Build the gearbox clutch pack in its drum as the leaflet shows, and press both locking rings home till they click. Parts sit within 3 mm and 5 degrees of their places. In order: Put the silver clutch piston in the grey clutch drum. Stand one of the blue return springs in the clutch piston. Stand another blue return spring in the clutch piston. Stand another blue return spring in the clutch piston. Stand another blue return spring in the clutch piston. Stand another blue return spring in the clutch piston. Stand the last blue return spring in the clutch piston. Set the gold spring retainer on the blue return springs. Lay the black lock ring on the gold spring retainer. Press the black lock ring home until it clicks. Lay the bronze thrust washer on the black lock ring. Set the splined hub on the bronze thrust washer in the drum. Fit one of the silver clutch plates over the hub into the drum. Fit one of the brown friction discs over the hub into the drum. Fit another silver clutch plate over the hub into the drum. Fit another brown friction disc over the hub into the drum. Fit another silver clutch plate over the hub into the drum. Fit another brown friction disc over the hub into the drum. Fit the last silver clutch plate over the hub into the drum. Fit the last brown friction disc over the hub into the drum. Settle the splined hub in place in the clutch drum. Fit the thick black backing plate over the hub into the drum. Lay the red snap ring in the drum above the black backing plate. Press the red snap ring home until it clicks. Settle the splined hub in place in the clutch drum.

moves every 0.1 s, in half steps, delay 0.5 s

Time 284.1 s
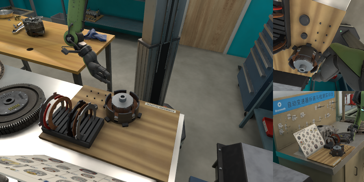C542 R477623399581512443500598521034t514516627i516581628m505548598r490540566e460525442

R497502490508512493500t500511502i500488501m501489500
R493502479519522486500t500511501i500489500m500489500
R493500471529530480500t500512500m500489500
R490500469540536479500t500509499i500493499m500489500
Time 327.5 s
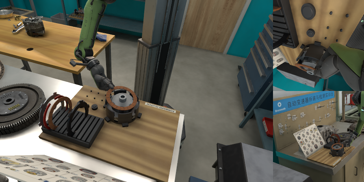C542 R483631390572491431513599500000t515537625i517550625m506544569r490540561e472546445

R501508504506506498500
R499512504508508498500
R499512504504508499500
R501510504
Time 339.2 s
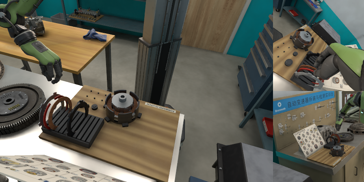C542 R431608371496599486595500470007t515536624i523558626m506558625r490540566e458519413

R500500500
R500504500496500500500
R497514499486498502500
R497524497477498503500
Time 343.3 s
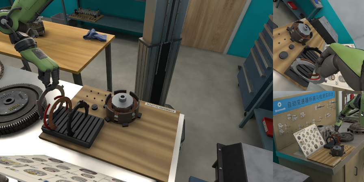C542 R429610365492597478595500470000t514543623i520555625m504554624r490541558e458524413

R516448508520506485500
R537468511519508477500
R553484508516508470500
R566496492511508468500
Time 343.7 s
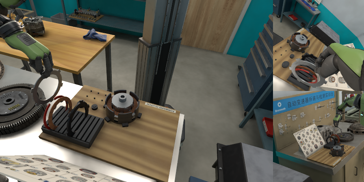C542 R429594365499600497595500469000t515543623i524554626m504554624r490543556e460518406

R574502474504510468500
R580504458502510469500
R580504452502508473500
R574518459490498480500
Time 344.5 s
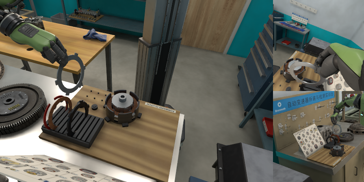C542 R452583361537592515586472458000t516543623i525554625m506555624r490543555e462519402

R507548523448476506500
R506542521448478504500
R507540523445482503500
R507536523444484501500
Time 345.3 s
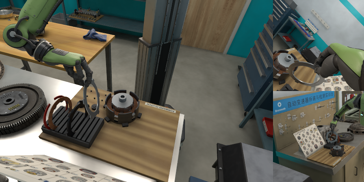C542 R465601359540588476591459502000t516543623i525554625m506555625r490543555e460525409

R511522528447484507500
R514520529445484509500
R514520529446486511500
R514520529446486516500
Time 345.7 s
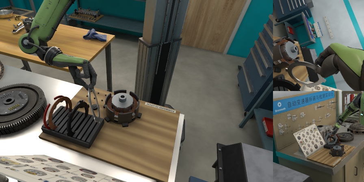C542 R466607363544572446590466528000t516543623i525554625m507555625r490543555e460532417

R514520529447486519500
R516520528449486523500
R515522526450488525500
R513520527450488527500m497481488
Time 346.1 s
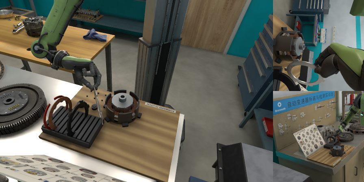C542 R469612369548549427587485548000t516543623i525554625m507555625r490543555e460538423

R513520527451486529500
R511518526452486530500
R510518524452486530500
R510518524455484532500
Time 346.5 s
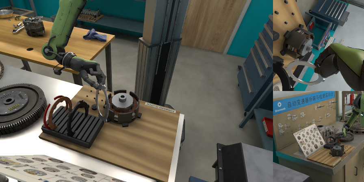C542 R472615374551525418581517556000t516543623i525554625m507555625r490543555e460539429

R510516524455484533500
R508516525457482533500
R506514526457482533500
R508514525458480535500
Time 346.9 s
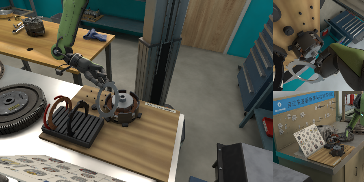C542 R475619380556506418569552551000t516543623i525554625m507555625r490543555e459540435

R509514527458478535500
R509514527460478534500
R509516527462478533500
R509514522468480528500
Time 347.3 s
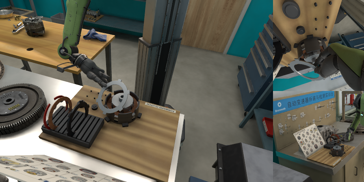C542 R477623386567494426544583534000t516542623i525553625m507554625r490543555e459539440

R508512519475486523500
R504506509486492512500
R503502503
hold
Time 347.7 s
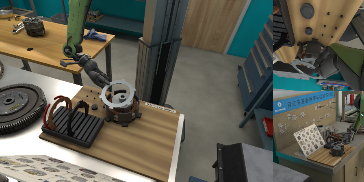C542 R479626391579492439521597514000t516542624i525553625m507554624r490543555e459539443

hold
R496506502500506494500
R494512502498512490500t504534481i494481491m497483490
R498518505498516490500
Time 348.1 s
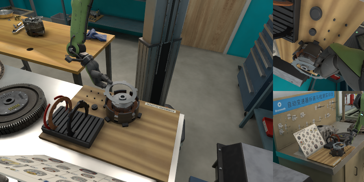C542 R481628395586496449504600498000t516542624i525553625m507554624r490543555e459539446

R500522506499518492500
R502524506501514497500
R503524503504510505500t504535480i493483491
R505522502506506508500
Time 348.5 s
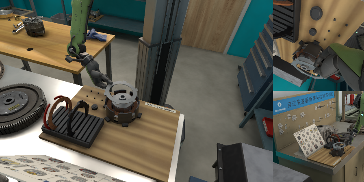C542 R480629395585495447505600497000t516542624i525553625m507554624r490543555e460540447

R503520503504506509500
R501512502503504507500
hold
R500500500
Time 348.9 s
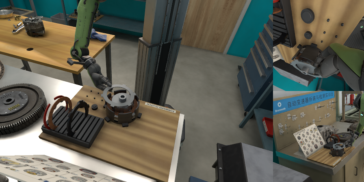C542 R480633396578490438510599496000t516541624i526552625m508554624r490543555e464547450

hold
Rt503527487i495486494m497487493
Rt501510497i498495498m499495498
R501498502500500500500t500499500i500501500m502500500
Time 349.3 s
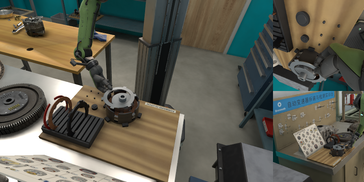C542 R480638396576496435504600499000t516542624i526553625m508554624r490543555e464548452

R493502509t500498500i500502500m504502500
R485504517500502500500t500497500i500503500m501503500
R478496524498500501500t500497499i500504499m501504499
R474482526498494501500t499495500i499506500m500506500r500498504
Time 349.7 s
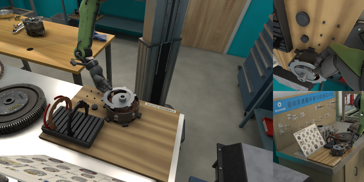C542 R480638396576497435504600500000t516541624i526553625m504554624r490543555e464548452

R480468519500486500500t499495500m499504500r500499505
R490462508499484498500r500500506
R497474503499488498500i498501500m499500501r500499506
Ri497500500
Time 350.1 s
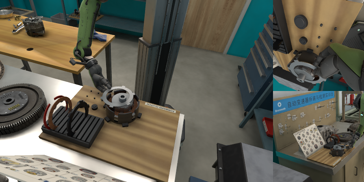C542 R478638399575497434504600499003t516538624i526556625m508557625r490543555e464548453

Rr500498504
Ri499498500
Ri500497499r500500501
Ri501498499
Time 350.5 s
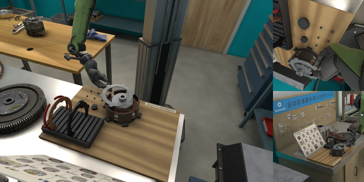C542 R475632402581496442504600499014t516533624i525563626m507562625r490542562e461543451

Rt499495501i500505501m499497497
Rt499481503i499521503m498486485
Rt500467501i498535501m499480466
Rt500462498i495535497m501487458
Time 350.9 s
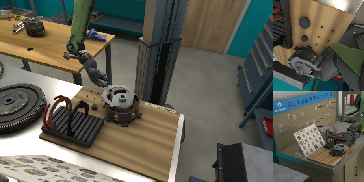C542 R475631402582496442504600499014t516533624i523564626m507561626r490540566e461543451

Rt500472496i495525495m501496469
Rt500485497i494511497m501500485
Ri496504499m500500495
R500498500m500501496
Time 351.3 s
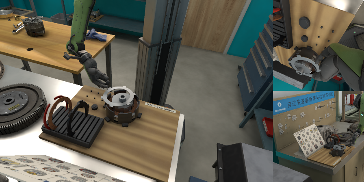C542 R475631402582496442504600499026t515522626i523574628m505551616r490540566e461543451

hold
R500496500
R498482501499492498500
R496464500497484497500
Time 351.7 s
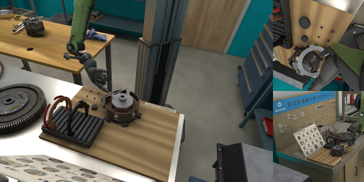C542 R475631402582496442504600499070t515488623i516605624m506542578r490540566e461543451

R494452500496478495500
R496448500495476493500
R496450502495478493500
R498456501497482493500
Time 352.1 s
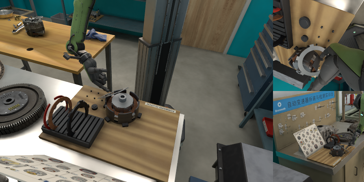C542 R475631402582496443505600499071t515488623i515604624m506543574r490540566e461542451

R500472500498488494500
hold
hold
R501500502
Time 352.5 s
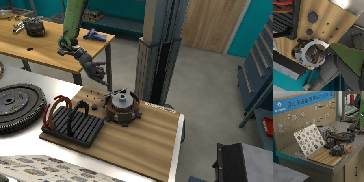C542 R474621403590491457509600497071t515488623i515604624m506543574r490540566e458537446

hold
hold
hold
hold
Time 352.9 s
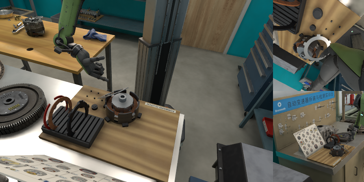C542 R474616403592488464512599497071t515488623i515604624m506543574r490540566e456533443

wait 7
R510502492516510491500t500508501i500492501
R521506483533522480500t500512501i500488501
R530508477546526475500t500513501i500489500
R531506476551526472500t500511497i500494498
R531504476556526473500t500511491i500492489
R532504478556524473500t501513483i501488482
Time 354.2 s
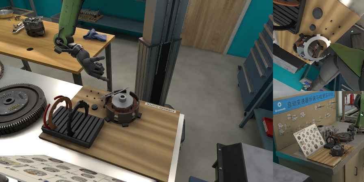C542 R474616403592488464512599497071t515488623i515604624m506543574r490540566e456533443

R532502478557522475500t501510485i501489484
R531500481559520476500t501511491i501491492
R529498482559518476500t499503499i499499501
R528496480557518477500t500511497i501491497m500500498r500500498
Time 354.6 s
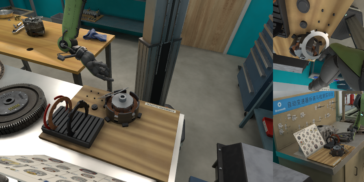C542 R479617398582487445530593522049t515502624i515590625m506543574r490540566e457534442

R527496476557518475500t500503499i500496499m500501500r500500501
R524494475557516475500t500501499m500500501r500500501
R522492474555516475500t501505499i501492498m500500499r500500499
R519492473553516476500t500499500i500501500m500500501r501500500
